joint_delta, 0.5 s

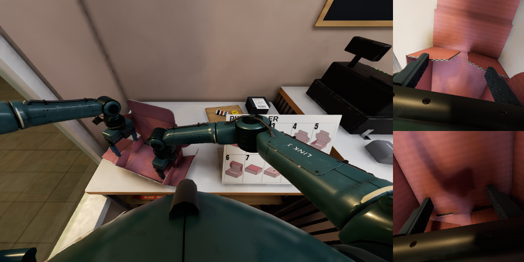R joints 70 -7 -103 67 75 -74 13, 407 105 15, 0 0 -100, 91 -41 0, 89. L joints 92 45 -116 84 96 -71 -80, 489 290 88, -9 4 -100, 89 -45 -10, 94. Torso joints 444. Base. Head -4 47. Camera 105 -7 573, 69 -4 -73, -6 -100 0

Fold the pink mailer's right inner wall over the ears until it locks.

R482493493470497517483501 L482503508497482548504475 T498 B500500500
